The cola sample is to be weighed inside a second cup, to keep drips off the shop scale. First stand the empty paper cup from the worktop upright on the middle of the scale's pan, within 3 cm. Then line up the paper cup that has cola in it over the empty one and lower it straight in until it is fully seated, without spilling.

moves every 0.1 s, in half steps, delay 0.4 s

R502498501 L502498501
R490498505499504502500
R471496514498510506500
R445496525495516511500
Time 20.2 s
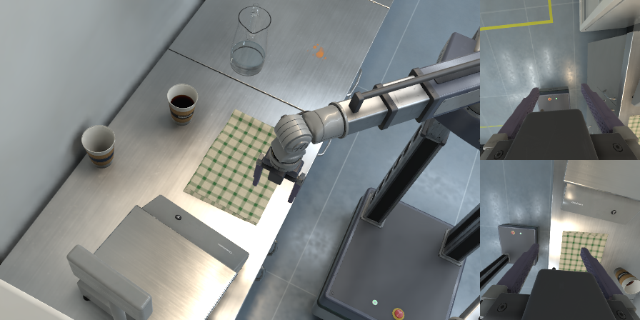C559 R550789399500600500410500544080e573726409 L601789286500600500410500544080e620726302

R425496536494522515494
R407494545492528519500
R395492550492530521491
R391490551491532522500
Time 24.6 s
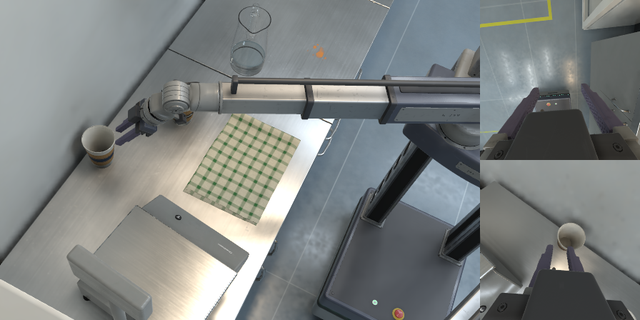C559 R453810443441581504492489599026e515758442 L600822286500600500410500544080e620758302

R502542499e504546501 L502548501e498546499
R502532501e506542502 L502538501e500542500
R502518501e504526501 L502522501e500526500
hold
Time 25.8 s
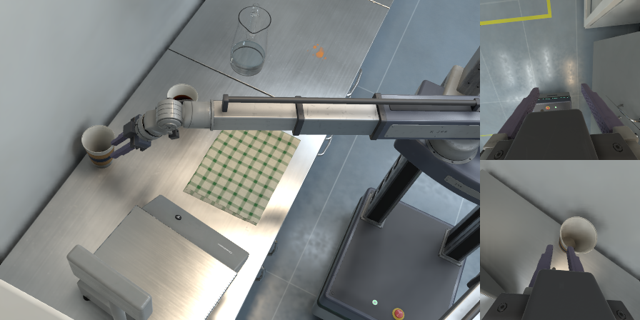C559 R447826443440580505492488599026e511776442 L601839286500600500410500544080e620776302

R488522498501504477480
R494514500501502484500
R498506499500500492500
R502498501501500496500
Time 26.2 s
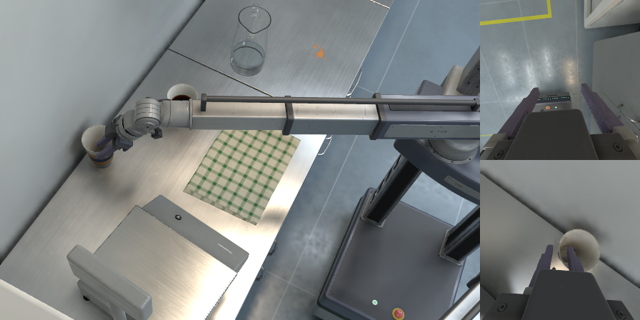C559 R438829443446584505492489599026e499776442 L601839286500600500410500544080e620776302

R502496501
hold
L502498501
R502496501500500500497
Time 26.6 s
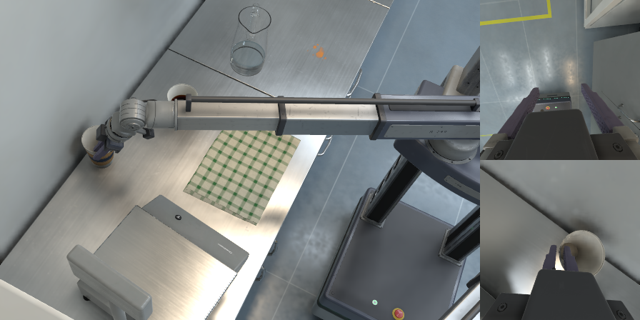C559 R437832443455589506492489599008e490776441 L601839286500600500410500544080e620776302

hold
hold
R502496501500500500506
hold
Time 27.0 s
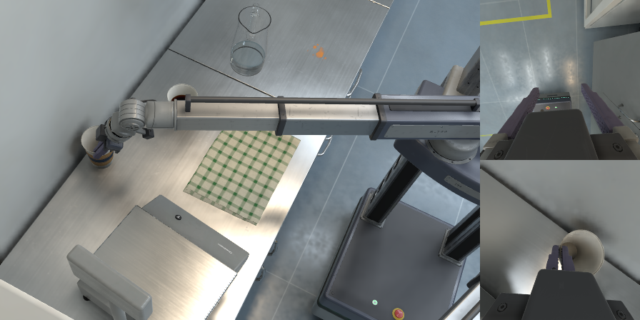C559 R437832443456589507492489599005e490776440 L601839286500600500410500544080e620776302

hold
hold
hold
hold
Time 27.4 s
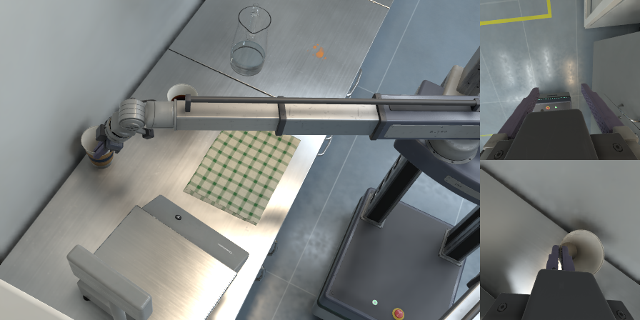C559 R437832443456589507492489599005e490776440 L601839286500600500410500544080e620776302

hold
hold
R502492499 L502494501
R502482499e500486500 L502484501e500486500
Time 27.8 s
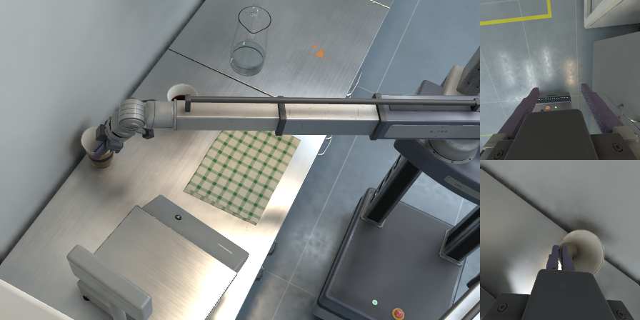C559 R437832443456589507492489599005e490776440 L601839286500600500410500544080e620776302

R502466499e500472500 L502468501e500472500
R502450501e502460501 L502452499e500460500
R502438501e506454500 L502442499e500454500
R502432501e510452501 L502434501e500452500
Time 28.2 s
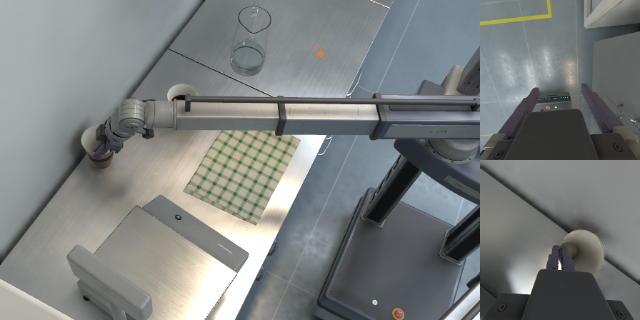C559 R437832443456589507492489599005e490776440 L601838286500600500410500544080e620776302

R502434499e508452500 L502436501e499452502
R502438499499500498500e504454501 L502436501e499454502
R502440501e502454501 L502438501e500454500
R502440501e499452502 L504438501e500452500
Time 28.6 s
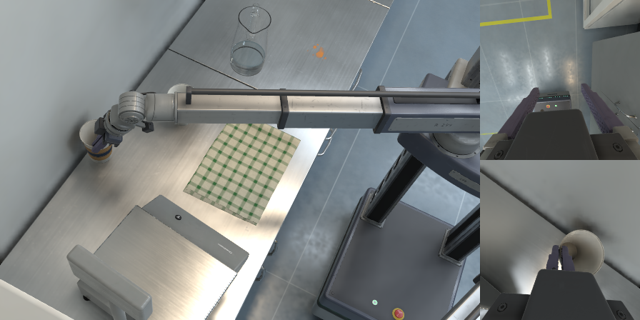C559 R436823443455589507492488599005e490768440 L600830286500600500410500544080e620768302

R504440501e500452500 L504438501e500452500
R504442501e498452499 L502440499e500452500
R502452501e491454502 L502450499e498454499
R502468501e491470502 L502468499e500470500
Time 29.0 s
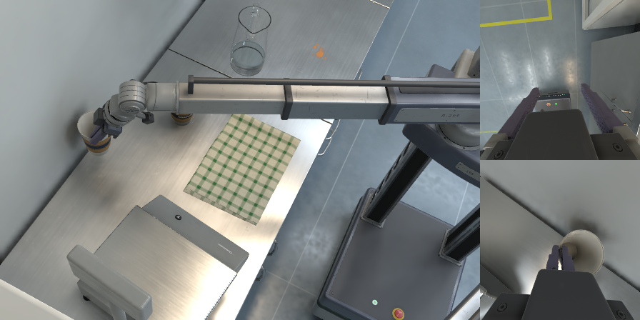C559 R436813443454588507493488599005e491758440 L600820286500600500410500544080e620758302

hold
hold
hold
hold
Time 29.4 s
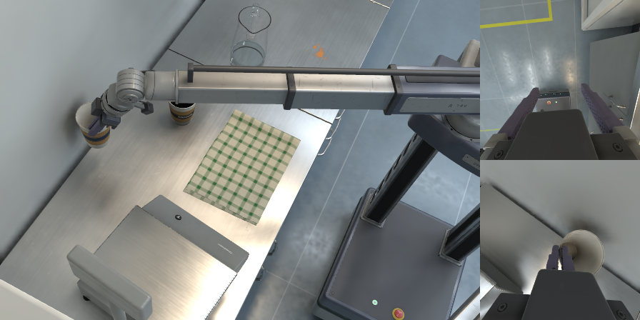C559 R436804443455589507492489599005e490748440 L601810286500600500410500544080e620748302

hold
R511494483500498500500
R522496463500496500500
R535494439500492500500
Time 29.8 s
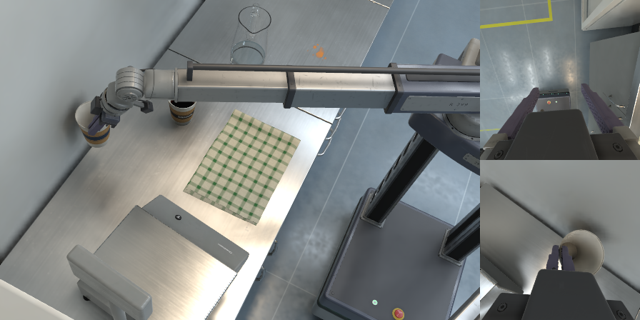C559 R437803443455589507492489599005e490747441 L601810286500600500410500544080e620747302

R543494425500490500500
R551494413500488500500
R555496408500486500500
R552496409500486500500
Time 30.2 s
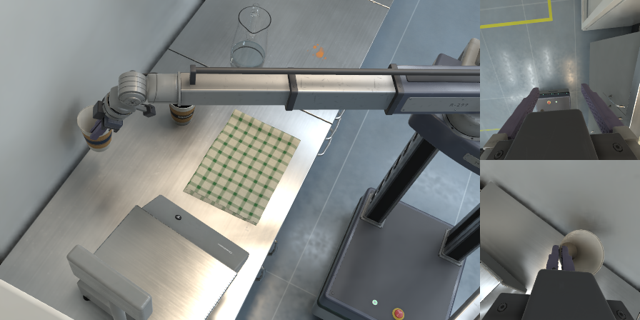C559 R439803438455589506491489599005e492747438 L601810286500600500410500544080e620747302

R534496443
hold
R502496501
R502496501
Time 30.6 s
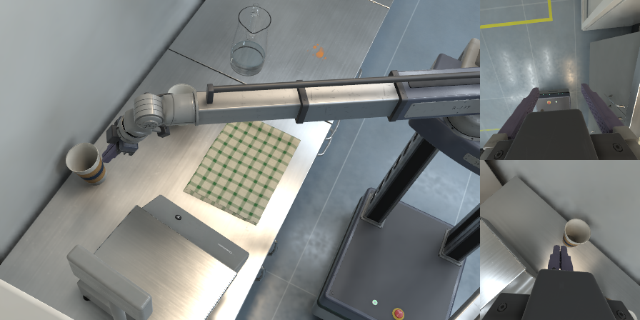C559 R449803421455589502482489598001e501747425 L601810286500600500410500544080e620747302

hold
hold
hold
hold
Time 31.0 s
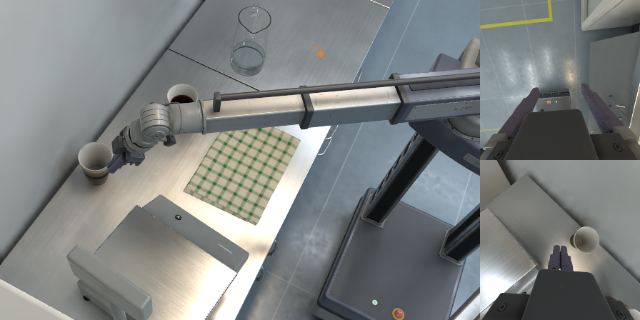C559 R452803416455589501480489597001e505747420 L600810286500600500410500544080e620747302

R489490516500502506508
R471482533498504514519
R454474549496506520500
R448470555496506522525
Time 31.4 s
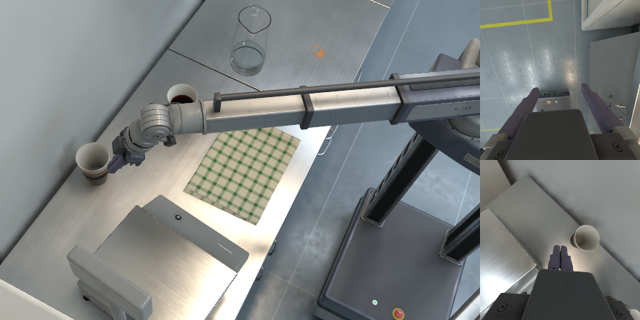C559 R452803416455589501480489597001e505747420 L601810286500600500410500544080e620747302

R454470549496504520500
R466476538497504516500
R484484520499502510500
R496490507
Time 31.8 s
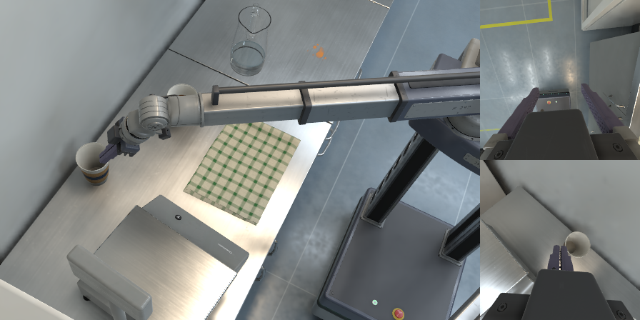C559 R445800423447584501484489598006e504747425 L601810286500600500410500544080e620747302

hold
hold
hold
hold
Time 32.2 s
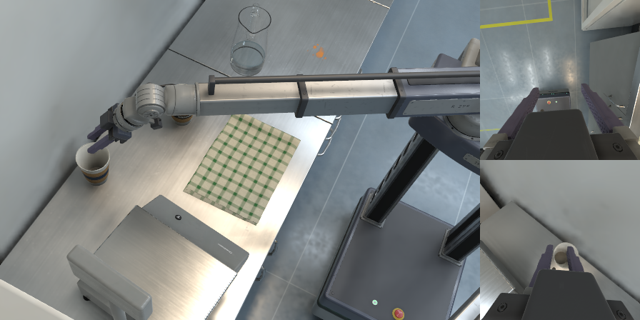C559 R439797429439579501487489598026e502747432 L601810286500600500410500544080e620747302

R502500501 L502500501
R502510501e498514499 L502512501e500514500
R502524501e498530499 L502526501e500530500
R502540499e496540499 L502542499e500540500
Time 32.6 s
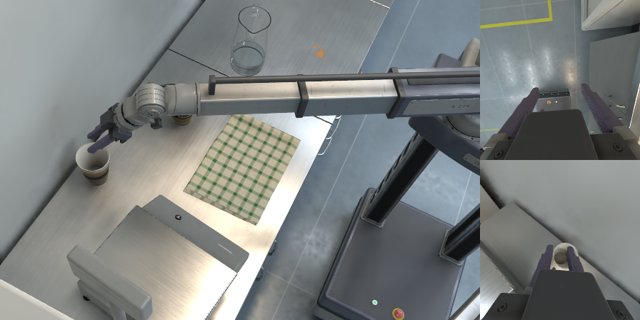C559 R439797429439579501487489598026e502747432 L601810286500600500410500544080e620747302

R502552499e492546500 L502554499e500546500
R502558499e489548501 L502560499e500548500
R504556501e491548502 L502560501e499548502
R504550501e498548501 L504556501e499548502
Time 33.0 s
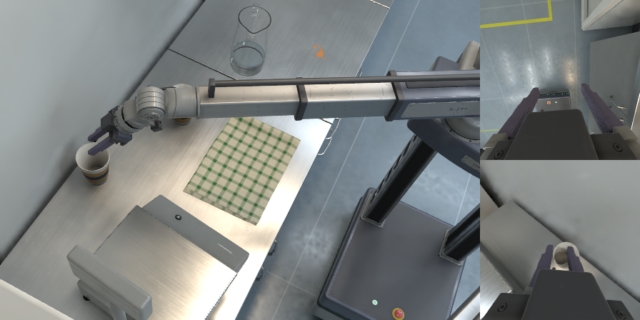C559 R439801429439579501487489598026e502750432 L600814286500600500410500544080e620750302

R504550501e498548501 L504558501e499548502
R502550501e496546501 L502558501e500546500
R502550501e496548501 L502556499e498548499
R502548501e498548499 L502554501e498548499
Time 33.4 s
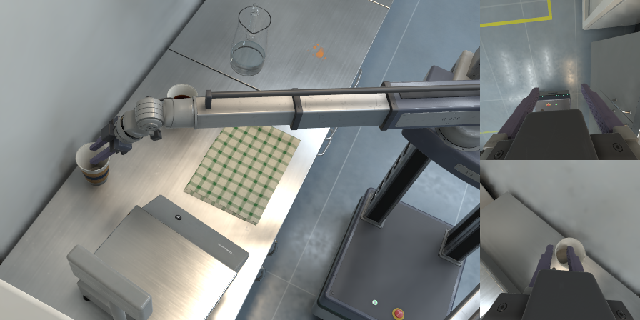C559 R439812429440580501486489598026e501760432 L600824286500600500410500544080e620760302

R502538501e504548499 L502546501e500548500
R502524499e504534499 L502530501e498534499
hold
hold
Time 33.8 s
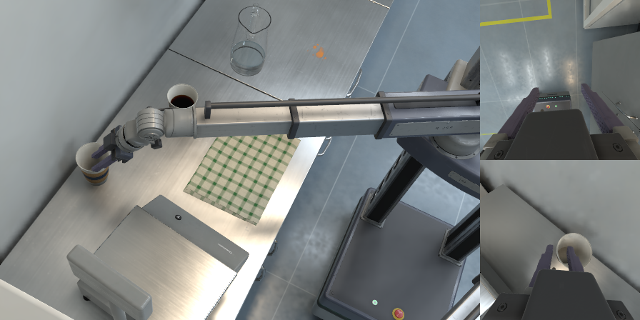C559 R439821429440580501486489598026e501770432 L601834286500600500410500544080e620770302

hold
R502496501
hold
hold
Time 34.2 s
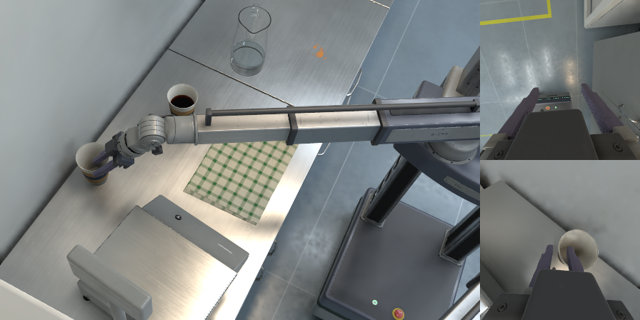C559 R439826429439579501487489598026e502776432 L601839286500600500410500544080e620776302

R498506501500502492500
R489518501503502484500
R485524500502502478500
R488524498503502476480
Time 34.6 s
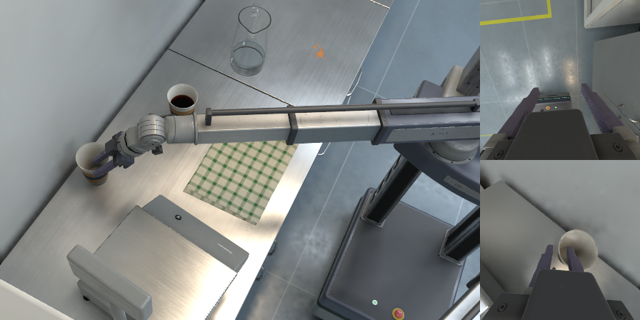C559 R439826429439579501487489598026e502776432 L601839286500600500410500544080e620776302

R494516500501502482500
R498506499501502490500
R502500501
R502498501501500498500
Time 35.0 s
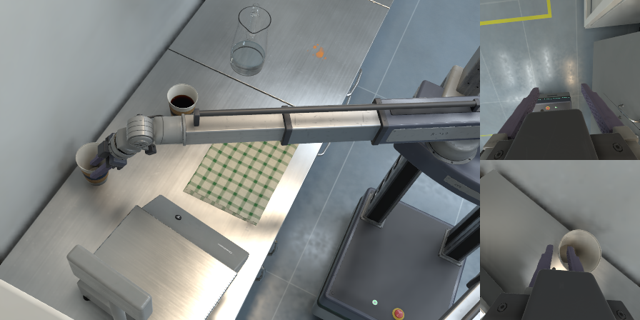C559 R436830429448586503487489598026e495776431 L601839286500600500410500544080e620776302

R502496501
L502498501
hold
hold
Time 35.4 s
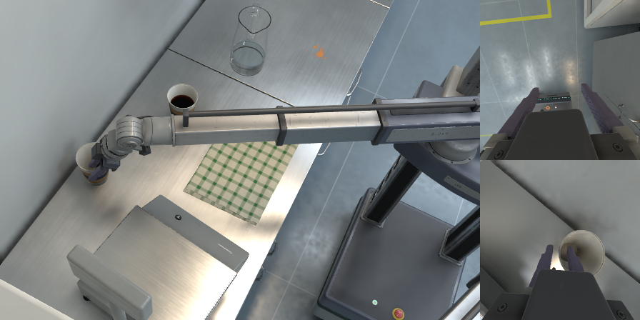C559 R435832429455589504487489599026e489776429 L601839286500600500410500544080e620776302

hold
hold
R502496501500500500497
hold
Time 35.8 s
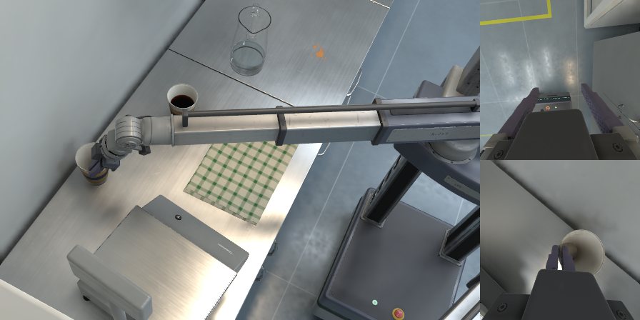C559 R435832429455589504487489598005e489776429 L601839286500600500410500544080e620776302

hold
R502496501500500500506
hold
R502490501 L502492499
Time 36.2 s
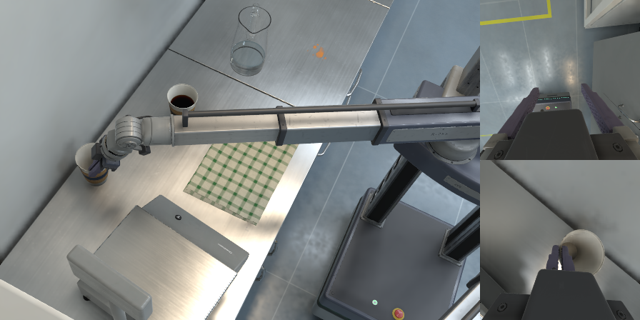C559 R435832429455589504487489598005e489776429 L601839286500600500410500544080e620776302

R502478501e500482500 L502480499e500482500
R502460501e500466500 L502464501e500466500
R504446499e504456499 L504448501e499456502
R504434499e509452498 L502436501e499452502
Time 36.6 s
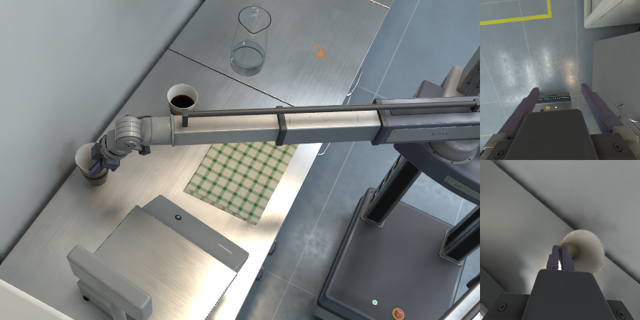C559 R435832429455589504487489598004e489776429 L601839286500600500410500544080e620776302

R502432501e509452498 L502434501e498452499
R502436501e504454499 L502436501e498454499
R502438501e500454500 L502436501e500454500
R502440501e500454500 L502438499e500454500
